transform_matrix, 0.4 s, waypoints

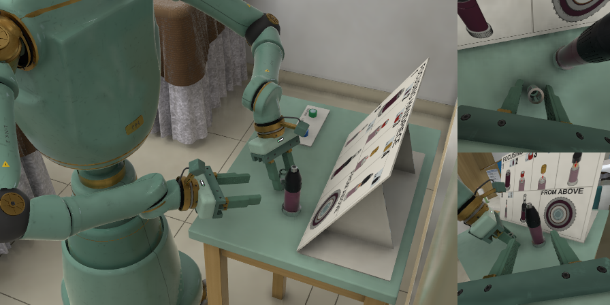R 474 -20 96, 61 76 -21, 78 -62 0, 58. L 485 118 19, 37 -11 -92, -26 -96 1, 37. Base. Camera 939 -768 922, -44 64 -64, 83 55 -2
right matrix: 0.134 0.782 0.609 0.474 0.168 -0.624 0.763 -0.020 0.977 0.000 -0.215 0.096; gripper: 0.058
left matrix: 0.891 -0.263 0.371 0.485 -0.238 -0.965 -0.111 0.118 0.387 0.011 -0.922 0.019; gripper: 0.037
base: 0.000 0.000 0.000

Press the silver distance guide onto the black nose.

right matrix: 0.132 0.781 0.610 0.474 0.168 -0.624 0.763 -0.020 0.977 0.001 -0.214 0.096
left matrix: 0.891 -0.262 0.371 0.485 -0.238 -0.965 -0.111 0.118 0.387 0.010 -0.922 0.020; gripper: 0.010
